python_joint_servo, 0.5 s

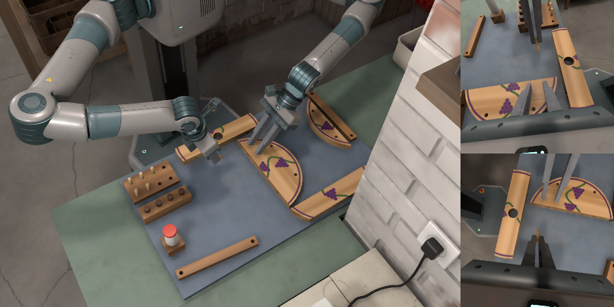R joints 97 60 -106 126 -87 64 -21, 483 -234 857, 2 29 -96, 99 -10 -1, 8. L joints 84 23 -99 106 -86 46 -21, 519 -99 830, -9 -58 -81, -99 16 0, 30. Torso joints 632. Base. Camera 1108 -698 1966, -44 37 -81, 65 76 -1
right.servo_j([1.688, 1.053, -1.850, 2.196, -1.515, 1.117, -0.363])
right.gripper.move(0.008)
left.servo_j([1.471, 0.397, -1.733, 1.844, -1.508, 0.807, -0.359])
left.gripper.move(0.030)
torso.move(0.632)
base.move(0.000, 0.000, 0.000)

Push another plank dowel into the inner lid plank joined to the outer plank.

right.servo_j([1.408, 1.105, -1.774, 2.086, -1.342, 0.641, -0.683])
right.gripper.move(0.000)
left.servo_j([1.445, 0.376, -1.758, 1.820, -1.523, 0.807, -0.363])
